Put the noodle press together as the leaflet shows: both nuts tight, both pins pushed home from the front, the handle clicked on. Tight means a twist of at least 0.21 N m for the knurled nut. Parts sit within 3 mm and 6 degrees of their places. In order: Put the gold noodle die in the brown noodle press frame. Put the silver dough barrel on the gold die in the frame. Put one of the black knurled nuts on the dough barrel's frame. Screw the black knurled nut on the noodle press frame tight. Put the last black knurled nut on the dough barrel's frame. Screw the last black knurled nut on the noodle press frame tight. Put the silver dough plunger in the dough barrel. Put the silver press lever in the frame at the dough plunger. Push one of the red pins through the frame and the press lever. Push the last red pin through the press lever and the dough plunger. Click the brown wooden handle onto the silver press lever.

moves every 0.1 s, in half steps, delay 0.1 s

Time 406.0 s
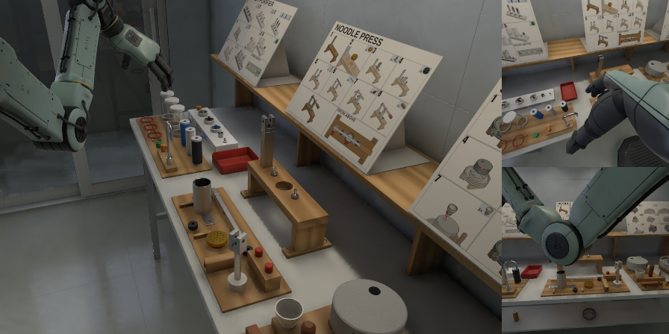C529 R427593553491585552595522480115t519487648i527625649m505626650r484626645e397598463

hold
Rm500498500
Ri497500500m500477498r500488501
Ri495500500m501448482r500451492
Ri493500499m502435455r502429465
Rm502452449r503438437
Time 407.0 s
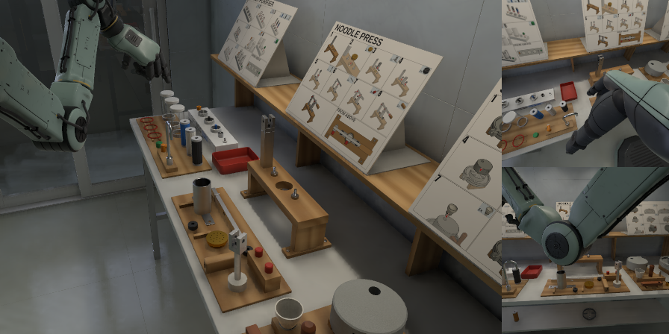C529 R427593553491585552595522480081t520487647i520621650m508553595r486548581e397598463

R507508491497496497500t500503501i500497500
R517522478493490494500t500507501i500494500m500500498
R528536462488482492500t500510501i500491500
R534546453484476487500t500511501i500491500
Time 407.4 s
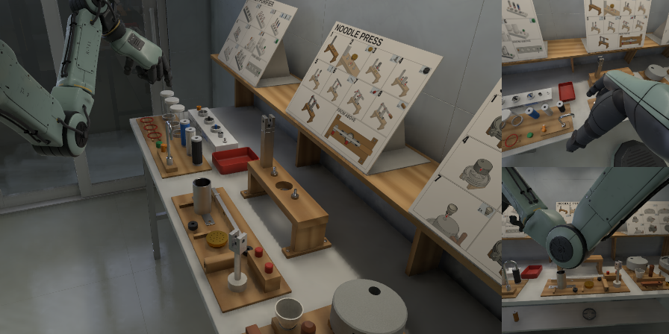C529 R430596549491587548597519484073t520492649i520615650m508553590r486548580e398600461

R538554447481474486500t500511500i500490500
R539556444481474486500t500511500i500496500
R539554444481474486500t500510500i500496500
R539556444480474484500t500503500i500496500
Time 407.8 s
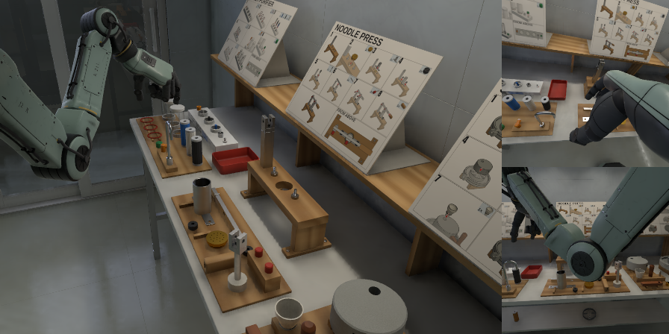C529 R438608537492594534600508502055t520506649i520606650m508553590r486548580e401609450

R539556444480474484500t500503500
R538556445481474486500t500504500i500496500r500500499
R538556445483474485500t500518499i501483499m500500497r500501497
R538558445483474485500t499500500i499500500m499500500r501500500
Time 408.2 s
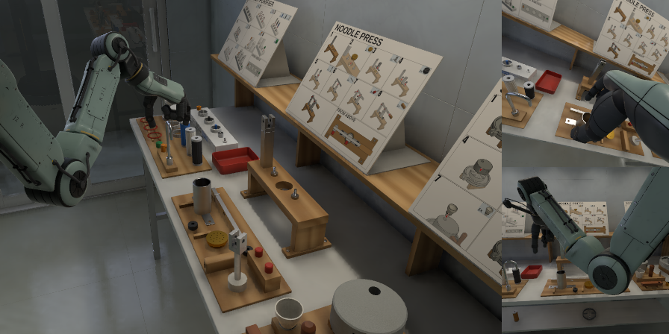C529 R447621524497598518597498522047t520511649i520601650m508553590r486548579e403616437

R538558445481474486500t500497500m500500501r500500501
R538558445480474484500i499509500m500500502
R536558446480474484500
R536558446483474485500
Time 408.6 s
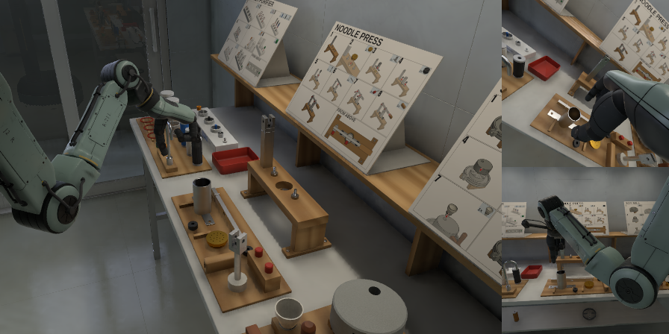C529 R456634511506600504590493543047t520511649i519601650m508553590r486548580e403621423

R538558445483474485500
R537558443480474484500
R535558444480474484500
R536560446483474485500
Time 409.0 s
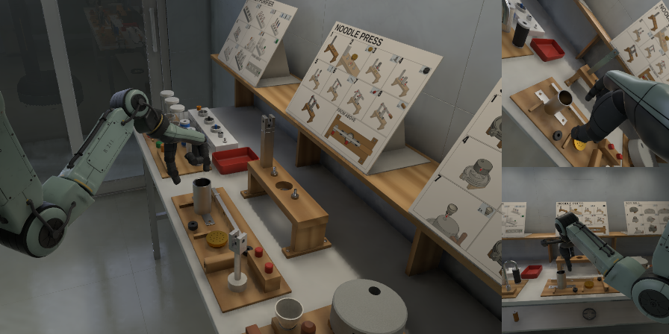C529 R465647498518598492578491562047t520511649i519601650m508553590r486548580e401625410

R536562446483474485500
R536562446480474484500
R533560449481474486500
R532560452483476485500
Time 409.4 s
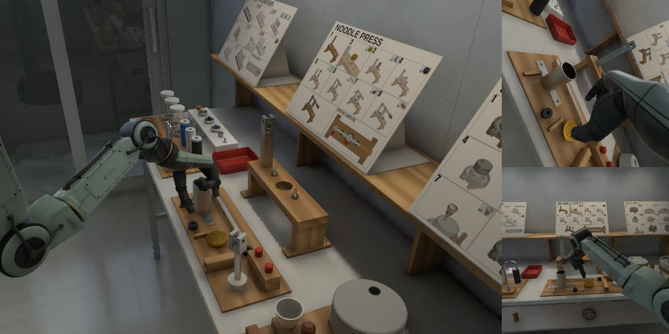C529 R473660486531594482563494577047t520511649i519601650m508553590r486548580e397626399

R526554459486480487500
R518542471490484491500
R511526485493490494500
hold
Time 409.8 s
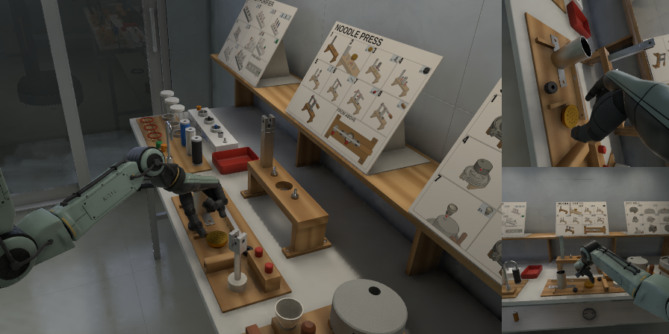C529 R479671478541589479551497586047t520511649i519601650m508553590r486548580e393626393

R502502499
hold
hold
R502510499
R504528498
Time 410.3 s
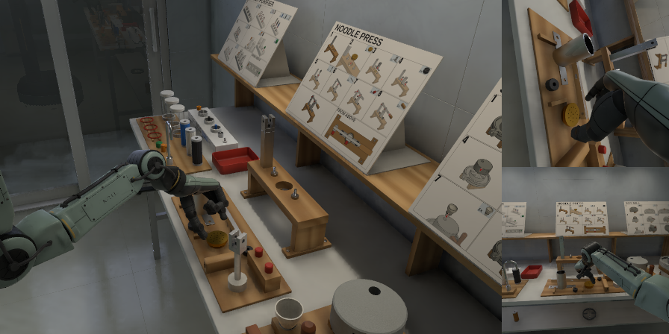C529 R479672477542588478550498586047t520511649i519601650m508553590r486548580e393626393

R507538495t499504500i500496500
R507540495502498499500t499505500i500495500
R505528496t500505500i500495500
R501512497t500504500i500495500
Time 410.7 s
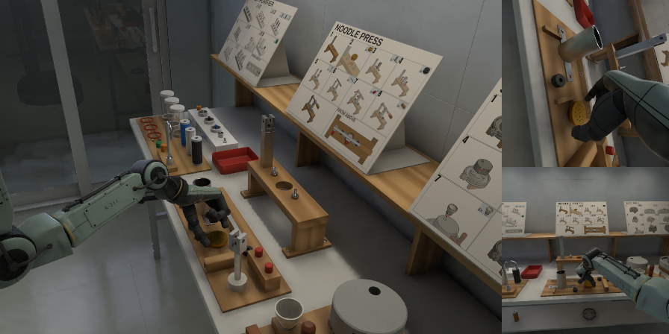C529 R480679477542588479550497587043t519513649i519598650m508553590r486548580e393626392

Rt500504500i500495500
Rt500504500i500495500
Rt500504500i501500500
Rt500504500i500501500
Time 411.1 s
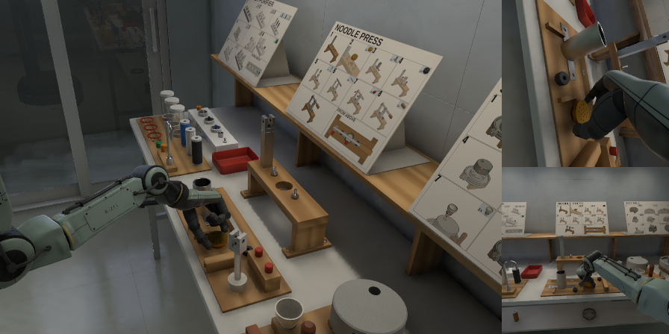C529 R481681476542588479550497587036t519519649i520595650m508553590r486548580e392626392

Ri501495499m500500499
Rt501510499i501488499m500500496r500500497
Rt501516497i502481497r500500496
Rt502517497m500500496
Rt501519496i502481497m500500496r500500497
R503482503t501519497m500500496r500500497
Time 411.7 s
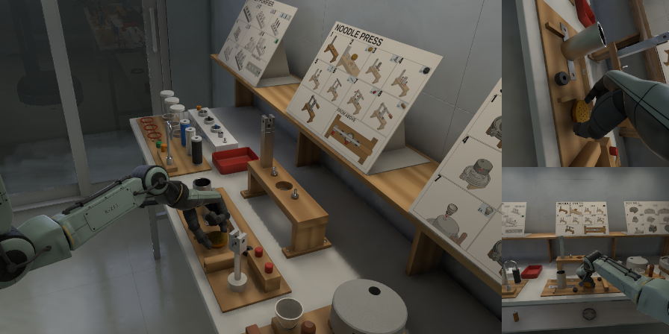C529 R481680477542588479550497587033t519520649i520592650m508553586r486548576e392626392

R509458507500498500500m500500496r500500497
R526442520501496502500t501517497i502485497m500500496r500501497
R549434534499492503500t501511498i501490498m500500496r500501497
R565434546498488501500i501492499m500500497r500501497
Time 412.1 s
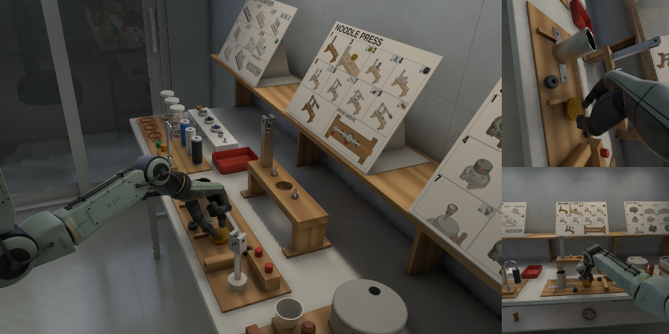C529 R483673478542588480548497588007t520538646i522574647m508553581r486549573e394626395

R556452539500490500500t499490503i498510504m500500510r500499508
R525480518t498491503i498509504
Rt499495503i499505503
Rt499503501
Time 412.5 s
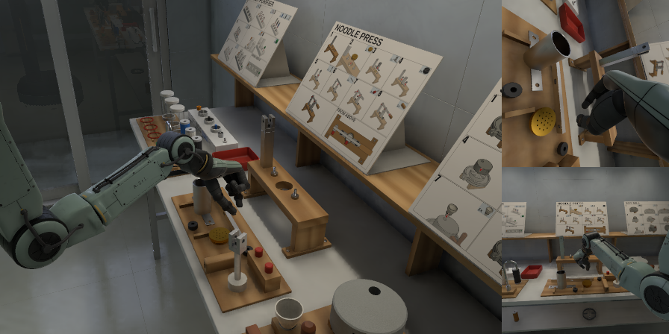C529 R494663486543589482542498590011t520535648i521578650m508552586r486548577e403625404

Rt500506500i501495500m500500501
Rt500506500i501495500
Ri500495500
Rt500503500i500495500
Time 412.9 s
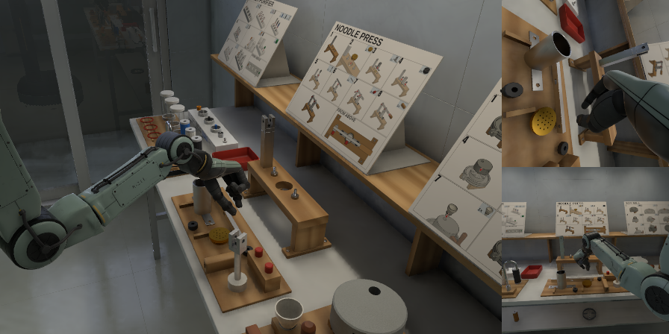C529 R494663486543589483542497590004t519539648i521574650m508552589r486548580e403625404

Rt500504500i500495500
Rt500504500i501495500
Rt500504500i501495500
Rt500504500i501495500
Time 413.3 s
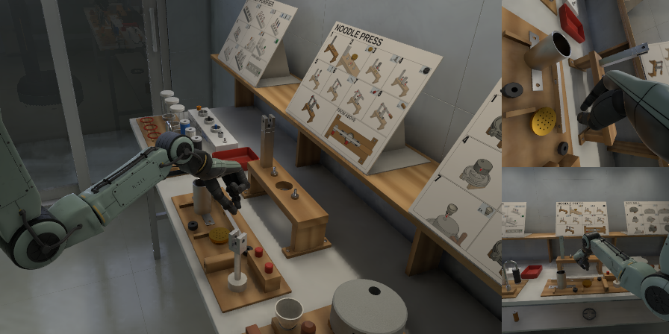C529 R493663486543589483542497590000t520544649i522568650m508552589r486548580e403625404

R492502497500496500500t500496500i499506500
R478504490500488500500t500491500i499510499
R468508485500482500500t500488500i498514499
R463516483500480500500t500488500i498513500
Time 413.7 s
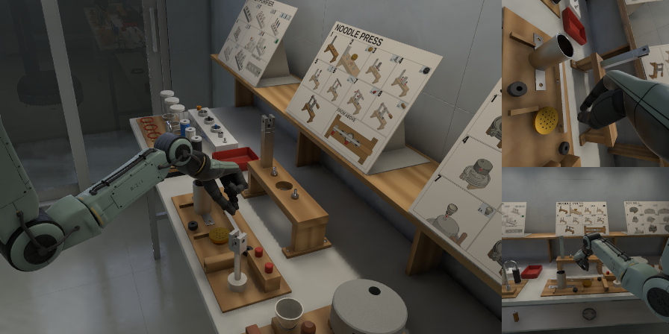C529 R491663485544589484539497592000t520543649i522569650m508552589r486548580e401626402

R463524483500478500500t500488500i498512500
R467528484500478500500t500488500i499512500
R472530486500480500500t500488500i499511500
R477530488500482500500t500488500i500511500
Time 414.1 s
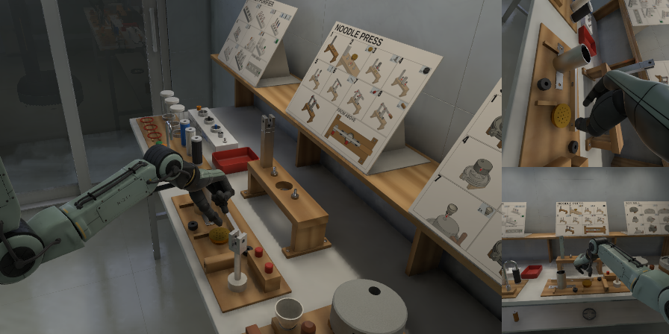C529 R483668482546588492523497597021t520528649i520584650m508552589r486548580e395626395

R486522493500486500500t500488500i500511500
R494512496t500490500i500510500
hold
hold
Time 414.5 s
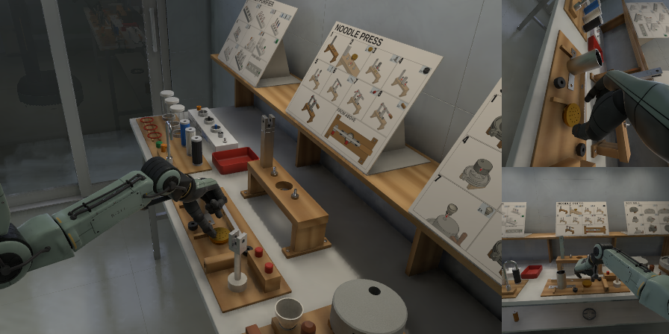C529 R480673480547588496513497599042t519514649i520598650m508552589r486548580e392626392

hold
R504516500
R509532501t500504500i500498500
R510538498t500507500i500495500
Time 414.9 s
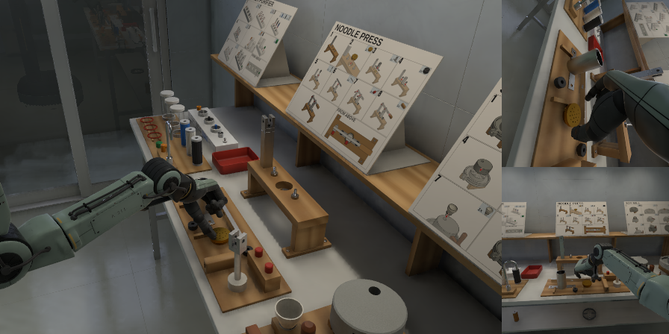C529 R481674480547588496513497599047t520511649i519601650m508552589r486548580e392626392

R508534499
R504520498t500505500i500495500
R502506499t500504500i500495500
Rt500499500i500495500
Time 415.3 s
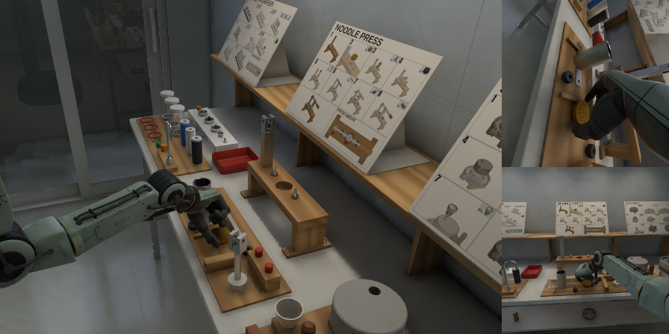C529 R482681480547588496513497599038t520517649i519596650m508552589r486548580e393626393

R500500500i500495500
Rt500502500i500498500
Rt500510499i501491499m500500498r500500498
Rt501517498i502485498m500500496r500500496
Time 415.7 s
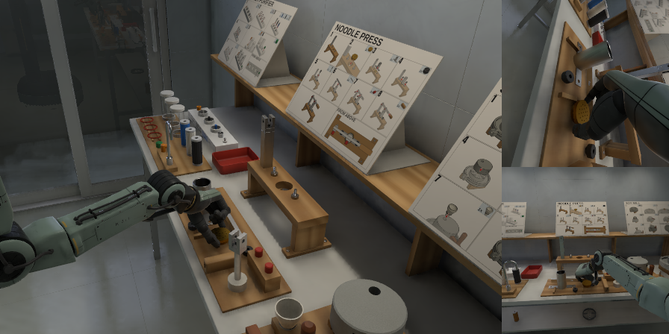C529 R482681480547588496513497599036t519517649i519593650m508552589r486548580e393626393

Rt501518497i502482497
Rt501519497i502481497m500500496r500500496
Rm500500496r500500497
R500496500m500500496r500500497
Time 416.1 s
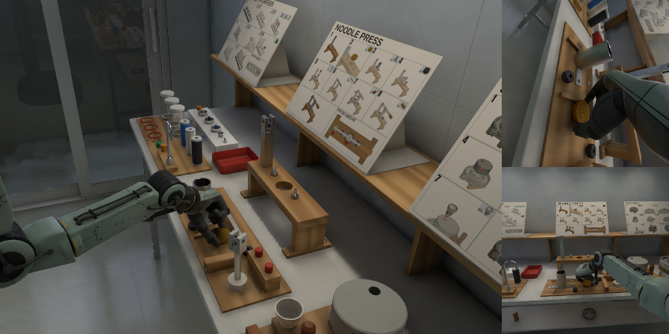C529 R482681480547588496513497599033t519520649i519591650m508552585r486548575e393626393

R501472502500502500500m500500496r500501497
R506444504500504500500
R519422514500506500500m500500496r500501497
R534412525500510500500
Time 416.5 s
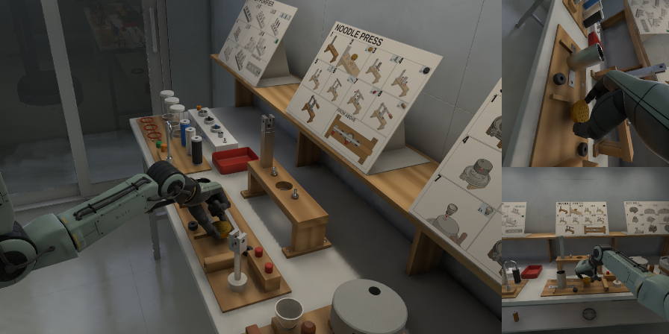C529 R483673481547588495515497599033t520520649i519591650m508553580r486549571e393626393

R555416538500512500500m500501497r500501497
R568430547498512501500
R576444552498512501500
R579454554500512500500m500501499r500502499
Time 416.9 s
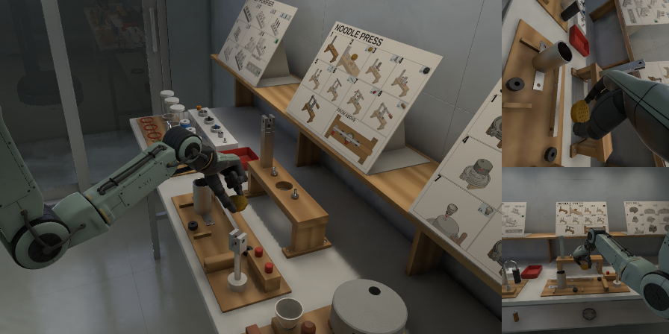C529 R496657489546588491524498597034t520520649i519591650m508553577r486550568e404625404

R582462555501512497500
R584470556501512497500
R584480556502512499500
R579490554502510499500
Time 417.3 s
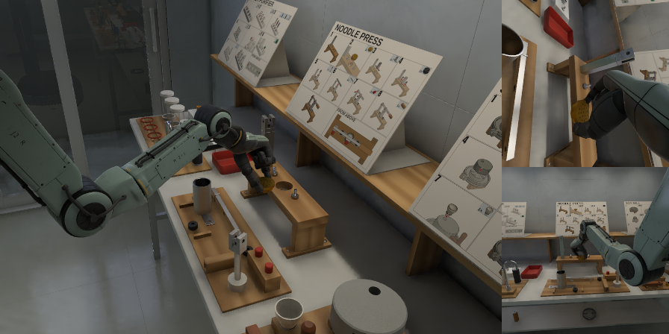C529 R515650501545588486533498594034t520520649i519591650m508554576r486552568e421619419

R561504542501508497500
R539512527501506497500
R517510515
hold
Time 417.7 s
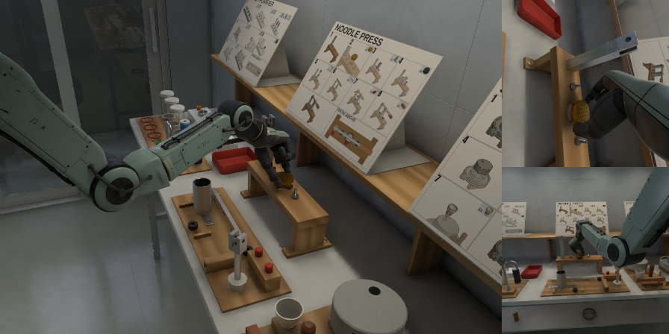C529 R527652509544589484539498592034t520520649i519591650m508554576r486552568e432611430

hold
R499498498
hold
R502506499
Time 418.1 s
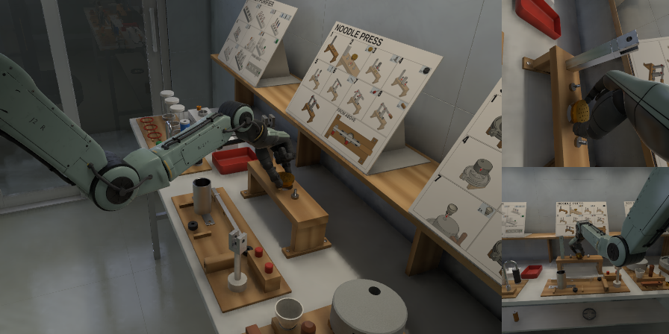C529 R527652509544588484538497592034t520520649i519591650m508554576r486552568e432611430

R502514499499500498500
R499516498
R497512499
R498506501
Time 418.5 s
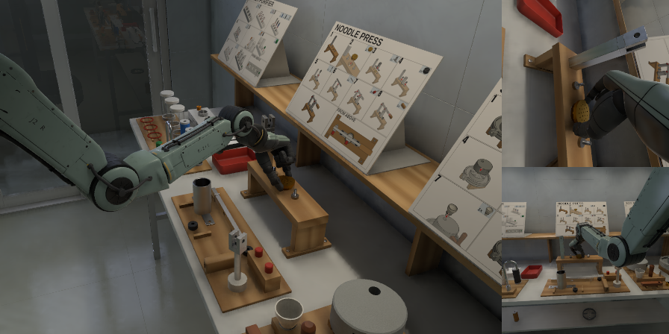C529 R527655509545588484538498592034t520520649i519591650m508554576r486552568e432611430

hold
hold
R500500500t500514498i502486498
Rt500505500i501495500
Rt500499500i500501500
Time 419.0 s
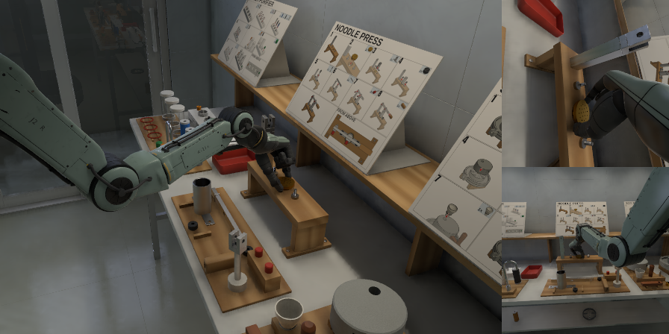C529 R527656509545588484538497592034t520519649i520591650m508554576r486552568e432611430

hold
Rt500499500
R499500498t500498500i500502500
Rt500496500i500503500
Rt500494500i500507500m500499504r500498503
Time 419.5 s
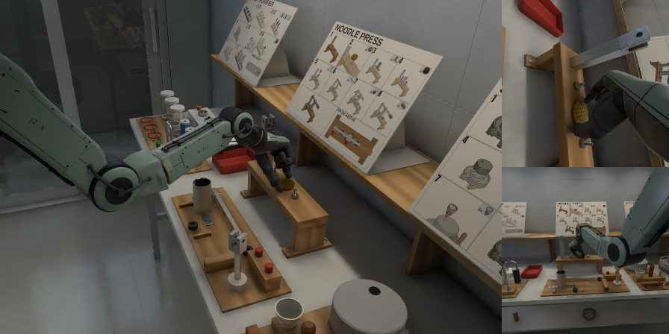C529 R527655509545588484538497592037t520518649i520593650m508554576r486552568e432611430

Rt500496500m500498508r500497507
Ri500504500m500498509r500497508
Rm500499508r500498508
Rm500500506r500499505
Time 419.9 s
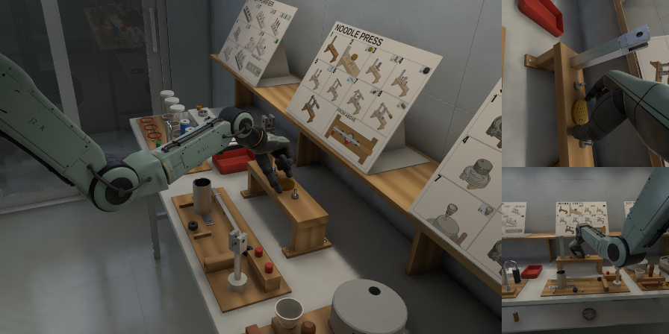C529 R527656509545588484538497592043t520513649i519599650m508552584r486549575e432611430

Rr500500504
hold
hold
R500480500m500500501
R497462499
